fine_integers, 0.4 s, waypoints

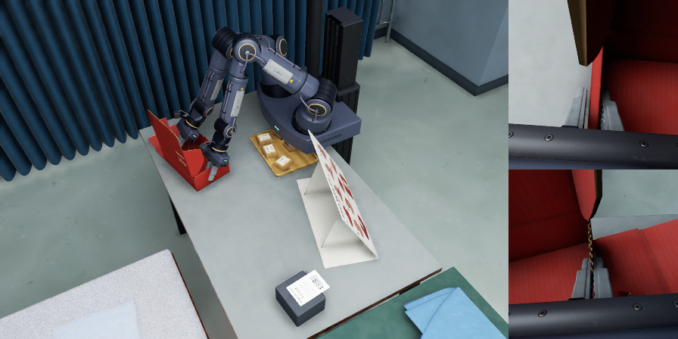R 585 -103 824, 69 3 -72, 5 -100 1, 2. L 520 122 823, 47 12 -88, 23 -97 0, 16. Base. Camera 827 1350 2132, -26 -64 -72, -90 43 -6
58493,-10328,82392,-29071,-819,-11686,208,51984,12199,82272,-29619,-3488,-7627,1560,0,0,0

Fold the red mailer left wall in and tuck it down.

58584,-10437,82289,-29095,-743,-11740,0,51028,12049,79992,-29670,-3601,-7408,1532,1,-6,-2
